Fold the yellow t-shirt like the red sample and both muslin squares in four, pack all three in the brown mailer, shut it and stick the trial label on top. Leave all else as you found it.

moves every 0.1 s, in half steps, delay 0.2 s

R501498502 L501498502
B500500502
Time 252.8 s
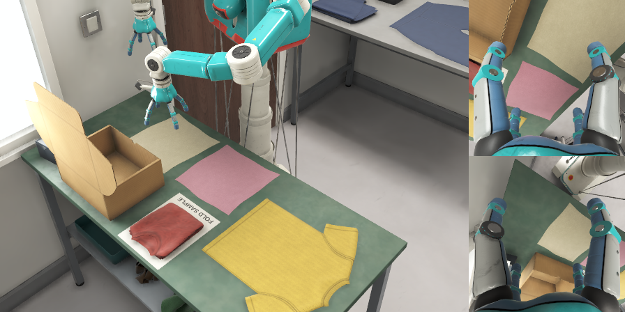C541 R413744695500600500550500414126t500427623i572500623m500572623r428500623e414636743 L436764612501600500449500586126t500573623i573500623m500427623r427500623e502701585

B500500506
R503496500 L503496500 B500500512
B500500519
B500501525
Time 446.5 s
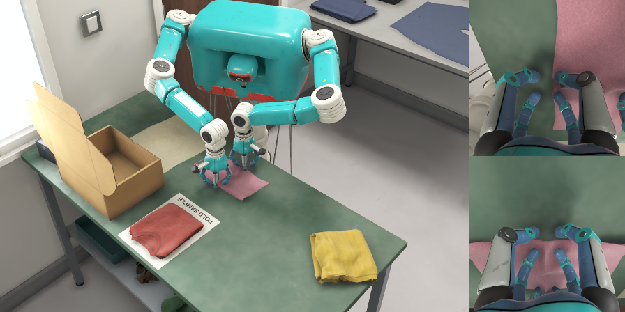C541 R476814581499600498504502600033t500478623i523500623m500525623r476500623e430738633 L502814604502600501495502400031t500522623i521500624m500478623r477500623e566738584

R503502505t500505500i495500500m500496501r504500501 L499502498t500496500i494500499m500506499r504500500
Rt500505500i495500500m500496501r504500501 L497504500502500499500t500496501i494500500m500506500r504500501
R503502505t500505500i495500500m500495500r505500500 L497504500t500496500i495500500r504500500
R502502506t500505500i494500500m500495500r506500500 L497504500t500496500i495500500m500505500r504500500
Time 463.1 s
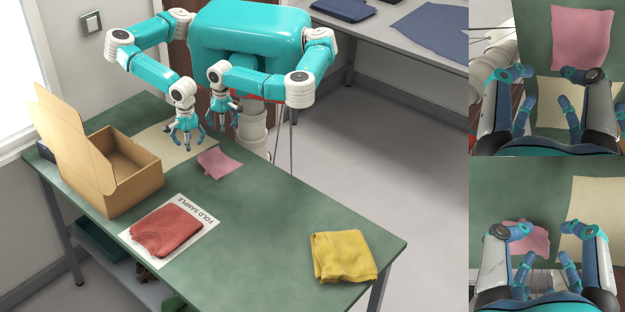C541 R453786602500600501498499600053t500467623i533500623m500533623r467500623e398716646 L483786626500600500502500400053t500533623i533500623m500467623r467500623e544726589

B500500492
B500500479
R500496503 L500496503 B500500464
R498496504 B500498451
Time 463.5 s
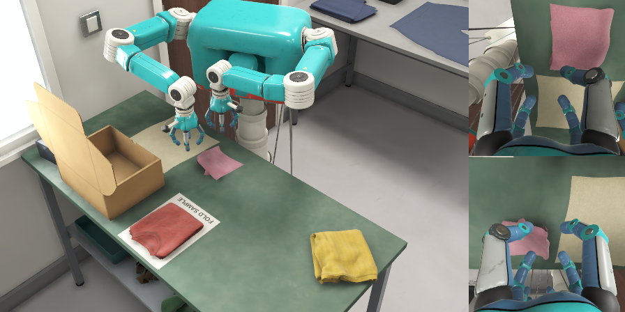C541 R452786603500600501499499600053t500467623i533500623m500533623r467500623e398716647 L482786626500600500501500400053t500533623i533500623m500467623r467500623e543726588

B500497442
B500495435
L498498501 B500493430
R500498503 B500490432
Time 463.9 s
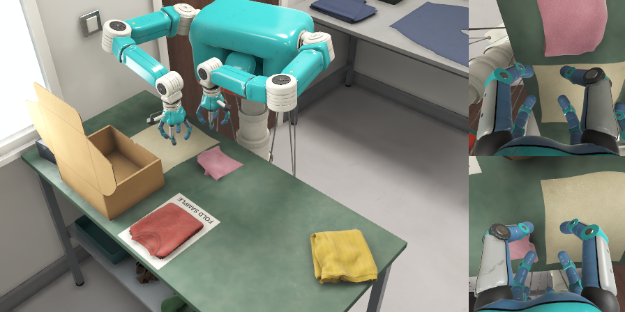C541 R440786612500600500515500599053t500467623i533500623m500533623r467500623e393716662 L473786631500600500485500401053t500533623i533500623m500467623r467500623e530726584

B500487434
B500485441
B499482452
B498480463
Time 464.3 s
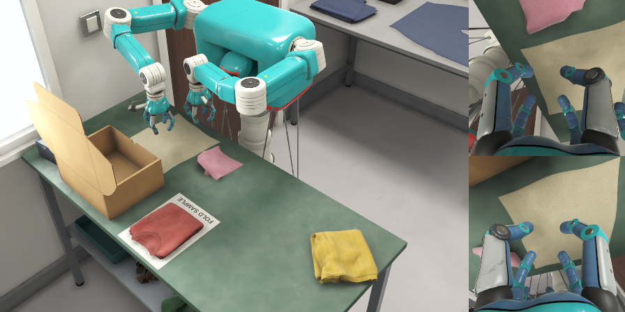C541 R425786628501600500536500593053t500467623i533500623m500533623r467500623e390716687 L461786638500600500464500407053t500533623i533500623m500467623r467500623e506726581

R503496500 B498478471
R503496500 B498477481
hold
L503498500
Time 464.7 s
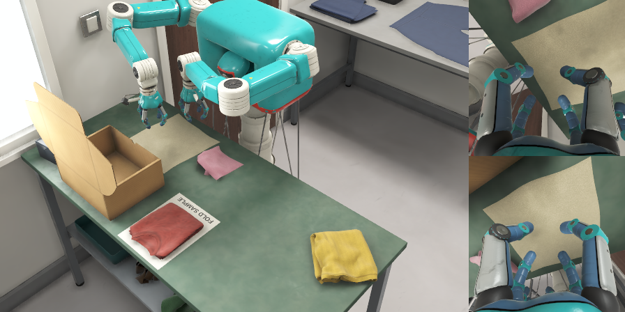C541 R419786635501600500545500590053t500467623i533500623m500534623r467500623e391716700 L456786642500600500455500411053t500533623i533500623m500467623r467500623e493726581

L503498500
hold
hold
hold
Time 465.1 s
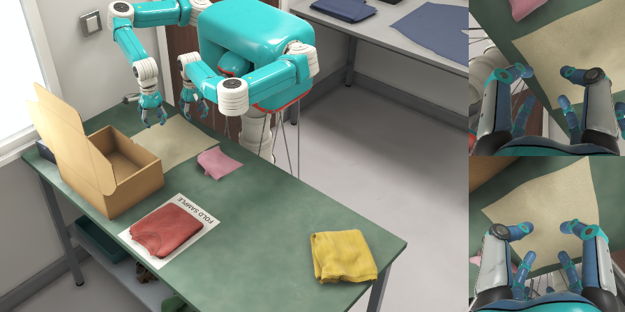C541 R419786636501600500545499589053t500467623i533500623m500533623r467500623e391716701 L456786643500600500455500411053t500533623i533500623m500467623r467500623e493726581

hold
hold
hold
B500500500
